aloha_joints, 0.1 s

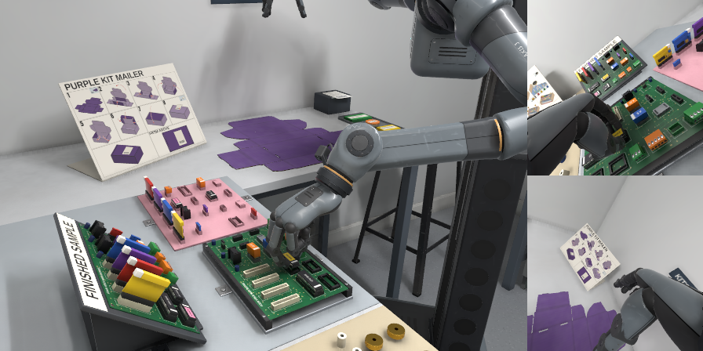R joints 49 74 -17 116 -110 93 -136, 507 -196 1239, 0 0 -100, 100 0 0, 96, tips 17 -13 122, 29 106 123, 6 107 125, -18 107 121. L joints -45 36 18 119 13 -49 51, 300 580 899, 7 4 -100, -69 -72 -8, 11, tips 17 -33 124, 25 -61 124, 6 -61 124, -14 -42 56. Torso joints 755. Base. Camera 159 1225 1342, 26 -88 -41, -96 -28 0
[-0.794, 0.625, 0.319, 2.075, 0.232, -0.849, 0.889, 0.12, 0.017, -0.033, 0.124, 0.025, -0.061, 0.124, 0.006, -0.061, 0.124, -0.014, -0.042, 0.056, 0.862, 1.291, -0.305, 2.030, -1.913, 1.625, -2.378, 1.00, 0.017, -0.013, 0.122, 0.029, 0.106, 0.123, 0.006, 0.107, 0.125, -0.018, 0.107, 0.121, 0.755, 0.000, 0.000, 0.000]

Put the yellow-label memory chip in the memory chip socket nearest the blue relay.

[-0.791, 0.621, 0.314, 2.070, 0.227, -0.844, 0.888, 0.00, 0.018, -0.046, 0.120, 0.025, -0.056, 0.123, 0.006, -0.054, 0.122, -0.013, -0.042, 0.056, 0.862, 1.291, -0.305, 2.030, -1.913, 1.625, -2.378, 1.00, 0.017, -0.013, 0.122, 0.029, 0.106, 0.124, 0.006, 0.107, 0.125, -0.018, 0.107, 0.121, 0.755, 0.000, 0.000, 0.000]
